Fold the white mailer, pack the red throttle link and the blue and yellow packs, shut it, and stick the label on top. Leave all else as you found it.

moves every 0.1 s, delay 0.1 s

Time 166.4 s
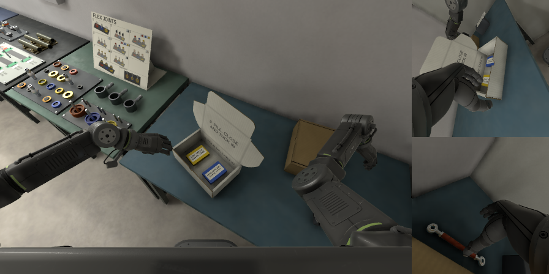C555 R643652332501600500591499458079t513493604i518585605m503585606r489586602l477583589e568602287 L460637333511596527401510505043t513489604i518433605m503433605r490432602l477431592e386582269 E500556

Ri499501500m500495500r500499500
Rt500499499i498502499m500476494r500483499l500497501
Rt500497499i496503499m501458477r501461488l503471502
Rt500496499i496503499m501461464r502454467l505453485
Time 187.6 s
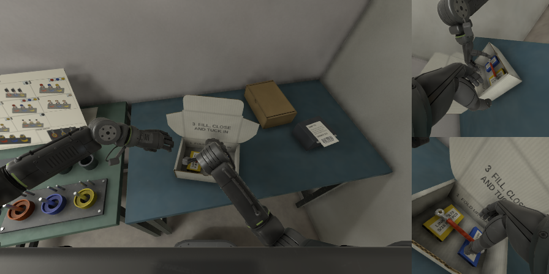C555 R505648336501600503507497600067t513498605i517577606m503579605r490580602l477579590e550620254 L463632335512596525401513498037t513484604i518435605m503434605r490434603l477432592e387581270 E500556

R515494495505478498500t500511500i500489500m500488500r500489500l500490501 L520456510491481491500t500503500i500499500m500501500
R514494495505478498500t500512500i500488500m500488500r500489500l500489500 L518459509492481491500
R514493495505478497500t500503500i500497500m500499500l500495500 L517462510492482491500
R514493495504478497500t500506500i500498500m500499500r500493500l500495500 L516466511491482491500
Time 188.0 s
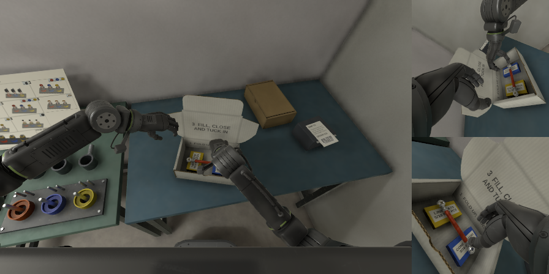C555 R510646335503599510479491597039t513513605i517563605m503565605r490567603l477567592e563619253 L469617339518597518406522473037t513485604i518435605m503435605r490434603l477433592e387580274 E500556

R514493496504477497500t500500499i500497500m500497500r500498500l500497500 L516469513491481491500
R514493496504477498500t500504500m500495500r500497500l500497500 L517471514491481491500
R514493496505478498500t500503500m500499500 L518474515491481491500
R515493495505478498500t501512498i500494499m500498499 L518476515491482491500
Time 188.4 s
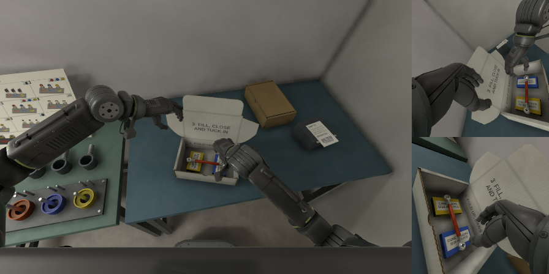C555 R515644333503599516452487587034t513515604i517561605m503562605r490562603l477563592e576616254 L475606344525596511418527449039t513486604i518435605m503435605r490434603l477433592e390580278 E500556

R514493495505478498500t500501500i500499500m500499500 L517479516491481491500
R514493496504478498500t500506499i500497499m500497500 L516481516491481492500
R514493496504478498500t499497501i500503500m500499500 L516482517492481492500
R515493496505478498500 L517484517492482491500
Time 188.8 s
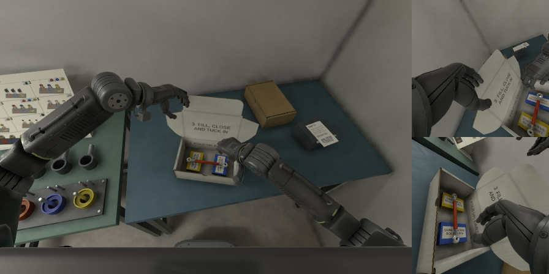C555 R519641332501597523430484570025t513522604i517557605m503560605r490562603l477563592e590609257 L482598350533594507435527429039t513486604i518435605m503435605r490434603l477433592e395582284 E500556

R515494495505478498500 L517486517491482491500
R515495495505478497500t500498500 L517487516491482491500
R515496496504478497500 L517489516491481492500
R515497496504478497500 L517492516491481492500
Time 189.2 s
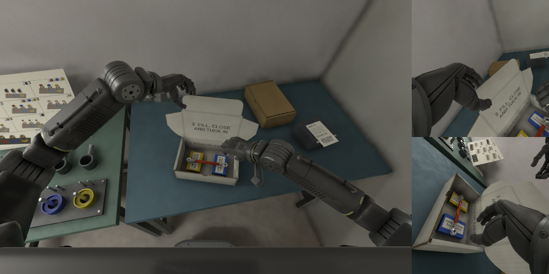C555 R524639331497596529413484546029t513518604i517560605m503560605r490561603l477563592e601599260 L488593356542591504456524413039t513486604i518435605m503435605r490434603l477433592e403584290 E500556

R515500496504478498500 L517496514491481492500
R513504496505478498500 L517501512491482491500
R511509497505478498500 L514504508493485493500
R507512498505478497500 L508503504496491496500
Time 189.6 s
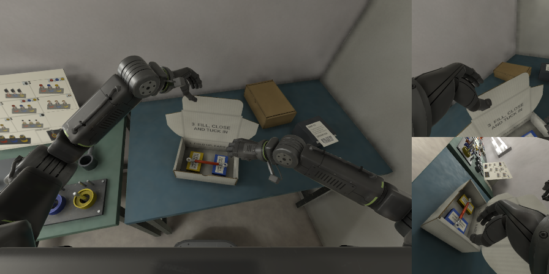C555 R529640330492594533403485520030t513518604i517560605m503560605r490561603l477563592e609589263 L494592361550587504480516403039t513486604i518435605m503435605r490434603l477433592e412588294 E500556

R504510498504482498500
R500506499502489499500
hold
hold
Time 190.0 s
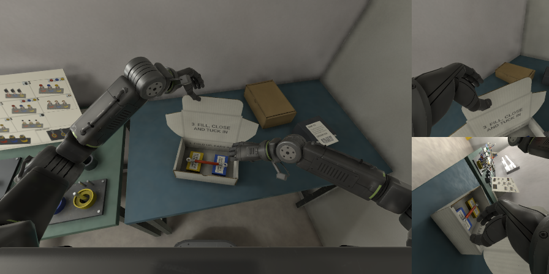C555 R530643330487593535401486500030t513518604i517560605m503560605r490561603l477563592e610586266 L496593362551586505485514402039t513486604i518435605m503435605r490434603l477433592e415589294 E500556

hold
hold
hold
R499499498
hold
hold
R499500499
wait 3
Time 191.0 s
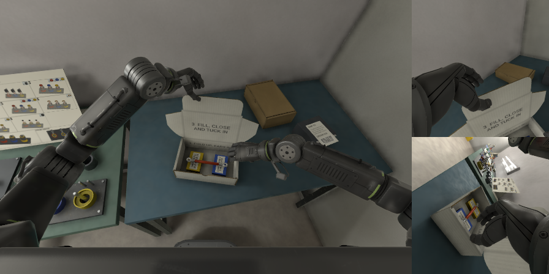C555 R530643329487593534401486500030t513518604i517560605m503560605r490561603l477563592e610586267 L496593362551586505485514402039t513486604i518435605m503435605r490434603l477433592e415589295 E500556

R499516497506498499500t500502500r500498500l500498500 L507512499t500496500i500505500m500505500r500505500l500505500
R499530496512497499500t501509499i500497500m500499500 L514523500e508507499
R500529496511497500500t500502500i501500500m500500501l500499500 L513522500m500505500r500506500l500505500e500495504
Rt500508498i500496499m500497499 L507511500t500497500i500504500m500503500l500503500e487478510
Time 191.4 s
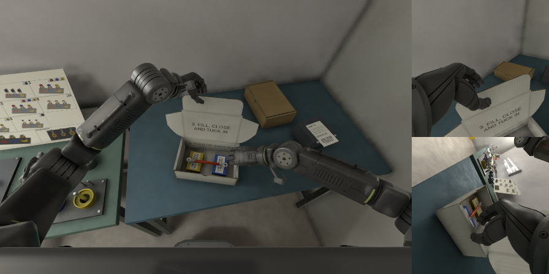C555 R530650329487590542401487496024t513523604i517559605m503560605r490560603l477561592e609588265 L499598362551586505485514402031t513483604i518439605m503439605r490438603l477437592e416591294 E500556

Rt499497500i500500501m500499500 L501502499m500502500e480466514
Lt500497500e479461514
Rt500495501i500501500 Lt500496500i500501500m500501500l500501500e483460514
R499502499t500502501i500495500m500496501r500495500l500496500 L500501499t500498500i500503500m500503500r500505500l500504500e488465512
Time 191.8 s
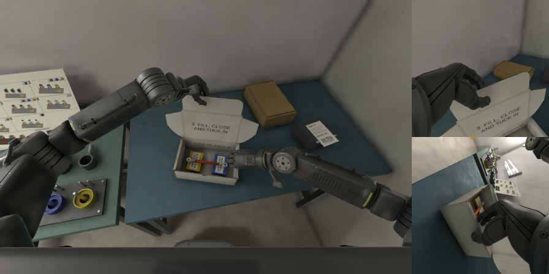C555 R530652329486589544401487495025t512521604i517559606m503559605r490560603l477561592e609590264 L500599362551586505485514402026t513480604i518442605m503442605r490441603l477439592e411581298 E500556

R499509499502500500500i500494499m500495500r500494500l500495500 L503507499t500497500i500504500m500504500r500506500l500505500e498482508
R498514499503500500500t500505500i500495500m500495500r500494500l500495500 L505510499t500497500i500504500m500505500r500506500l500505500
R499511499t500505500i500495500m500494500r500494500l500495500 Li500504500m500505500r500506500l500505500
Rt500505500i500496500m500495500r500494500l500495500 L502503499t500497500i500504500m500505500r500506500l500505500
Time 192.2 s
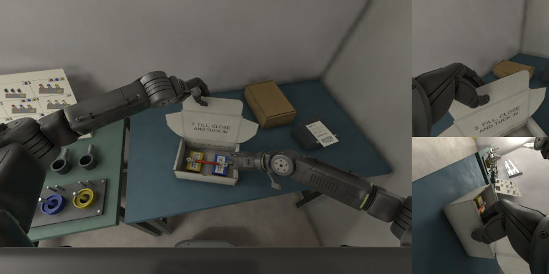C555 R530655329486588546401487495016t512524605i517553605m503554605r490553603l477556592e608591264 L501602363551586505485514402017t513477604i517446605m503446605r490447603l477445592e408573301 E500556

Rt500499500i500495500m500494500r500494499l500495500 L500500499t499497500i500504500m500505500r500506499l500505500
R500500500i500495500m500494500r500494499l500494500 Lt499497500i500504500m500505500r500506499l500505500
Ri500495500m500494500r500494500l500494500 Lt500497500i500504500m500505500r500505500l500505500
R501500500i500499500m500494500l501494500 Lt500496500i500504500m500505500r500504500l500505500
